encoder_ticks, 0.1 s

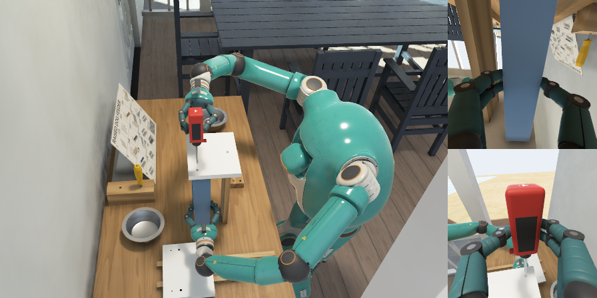R joints 97 53 -53 91 -48 37 -123, 511 73 544, 14 97 -19, 99 -14 0, 35, tips 0 -23 143, 12 29 148, -12 29 148. L joints 65 53 -80 70 8 64 -32, 499 84 172, -3 -100 1, 100 -3 -2, 53, tips 0 35 145, 12 -35 146, -12 -35 146. Torso joints 475. Base. Camera 576 954 1283, -12 -72 -68, -99 13 4
3151,2653,1444,3085,1506,2473,649,35,0,-23,143,12,29,148,-12,29,148,2790,2656,1141,2850,2144,2774,1685,53,0,35,145,12,-35,146,-12,-35,146,475,0,0,2048

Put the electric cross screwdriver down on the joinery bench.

3154,2665,1447,3084,1505,2488,646,20,0,11,126,12,-6,134,-12,-5,134,2788,2654,1141,2849,2145,2772,1685,38,0,-5,130,12,-2,136,-12,-3,136,475,0,0,2048
